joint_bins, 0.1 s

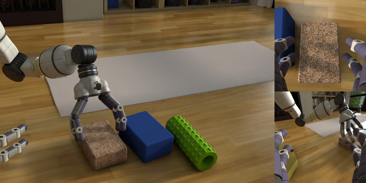R joints -3 34 -5 131 108 -57 13, 448 -119 253, 15 99 -7, 99 -16 -3, 202, tips 29 -117 235, 29 116 235, -29 116 235, -29 -116 235. L joints 42 17 -22 108 43 -86 63, 786 125 102, 28 -50 -82, -87 -49 1, 161, tips 29 94 235, 29 -93 235, -29 -94 235, -29 94 235. Torso joints 43. Camera 954 -978 924, -2 87 -49, 100 5 5

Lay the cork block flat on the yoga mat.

128 128 128 128 128 128 128 255 128 128 128 128 128 128 128 128 128 128 128 128 126 128 127 126 126 132 127 204 128 128 128 128 128 128 128 128 128 128 128 128 128
